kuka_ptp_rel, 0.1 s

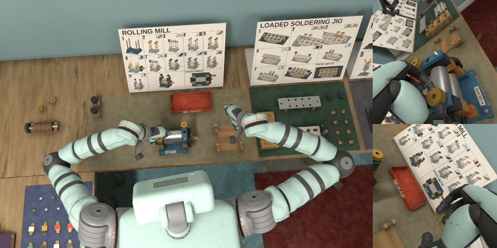R joints 50 82 -28 139 96 -88 75, 412 -219 210, -1 0 -100, 93 36 -1, 23, tips 13 15 90, 13 64 92, 5 37 62. L joints 56 48 -43 130 93 -89 39, 381 49 140, 0 1 -100, -36 93 1, 9, tips 14 -23 90, 15 -53 92, 5 -37 53. Torso joints 226. Base. Camera 19 -16 1364, 32 -3 -95, -8 -100 1

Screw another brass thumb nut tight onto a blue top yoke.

R: GRIP(22.7)
L: PTP_REL {A1 2.01, A2 -1.11, A3 -0.74, A4 -4.89, A5 9.41, A6 -2.25, A7 -13.15}
L: GRIP(0.0)
